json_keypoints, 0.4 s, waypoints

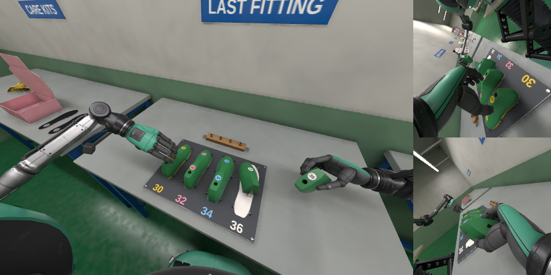R 385 -248 983, -48 85 -23, 85 51 13, 37, tips 12 17 124, 21 68 125, 4 70 125, -12 70 122, -28 70 109. L 390 234 970, 27 -35 -90, 40 89 -22, 70, tips 15 -4 125, 21 -89 126, 4 -89 125, -13 -90 122, -27 -91 108. Base. Camera 115 16 1356, 71 15 -69, 19 -98 -1
{"right": {"points": [442.3, -350.1, 1010.9, 360.8, -262.9, 979.6, 409.5, -233.6, 986.9], "thumb": [11.9, 16.6, 124.2], "index": [21.2, 68.3, 125.2], "middle": [3.6, 69.5, 125.2], "ring": [-11.8, 70.3, 122.0], "little": [-27.8, 69.7, 109.3]}, "left": {"points": [356.8, 275.4, 1077.5, 407.8, 274.2, 959.8, 371.4, 193.9, 979.6], "thumb": [15.3, -3.8, 124.7], "index": [21.3, -89.1, 125.6], "middle": [4.0, -89.1, 125.3], "ring": [-12.5, -89.6, 121.9], "little": [-27.5, -91.4, 108.4]}, "base": [0.0, 0.0, 0.000]}

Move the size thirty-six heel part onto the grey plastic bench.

{"right": {"points": [447.7, -367.6, 967.2, 372.7, -276.6, 936.6, 408.3, -255.1, 941.9], "thumb": [13.2, 49.1, 115.2], "index": [20.6, 54.9, 121.5], "middle": [4.4, 61.1, 122.5], "ring": [-11.3, 65.0, 120.5], "little": [-26.8, 66.8, 109.0]}, "left": {"points": [356.8, 275.7, 1077.8, 407.6, 274.1, 960.2, 371.5, 194.3, 979.9], "thumb": [15.3, -3.9, 124.7], "index": [21.3, -89.3, 125.6], "middle": [4.0, -89.3, 125.3], "ring": [-12.5, -89.8, 121.9], "little": [-27.4, -91.4, 108.3]}}
